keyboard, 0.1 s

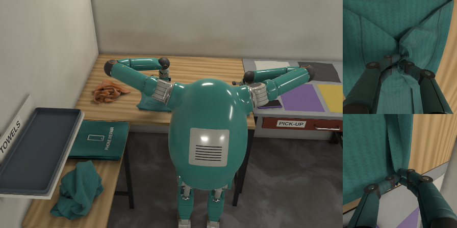R 458 1240 1767, 2 80 60, 4 -60 80, 0, tips 0 -8 145, 12 4 147, -12 5 147. L -40 1229 1733, 0 98 19, 18 -19 97, 0, tips 0 7 146, 12 -7 147, -12 -6 147. Base. Camera 2074, 0 63 78, 100 0 0

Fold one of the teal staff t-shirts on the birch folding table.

R> k2 L> s2 k1
